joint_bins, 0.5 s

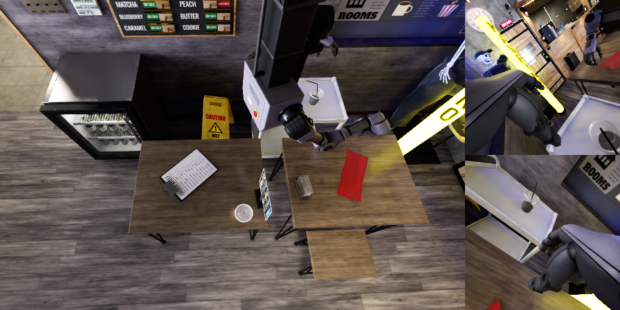R joints 37 3 76 38 -99 -62, 599 -188 884, 0 1 -100, 31 95 1, 62, tips 15 8 125, 24 85 126, 5 85 125, -14 86 121, -36 86 109. L joints 30 36 109 71 -80 -21, 579 302 1084, 26 -27 -93, -66 66 -37, 94, tips 15 8 124, 25 -101 125, 5 -102 126, -16 -101 122, -39 -98 105. Torso joints 450. Base. Camera -472 -681 2200, 17 41 -90, 93 -35 2

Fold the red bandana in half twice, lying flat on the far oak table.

115 140 144 137 131 137 164 128 128 128 128 128 128 128 128 128 128 128 128 128 128 128 128 128 128 128 128 128 249 128 128 128 128 128 128 128 128 128 128 128 128 128 128 128 128 128 128 128
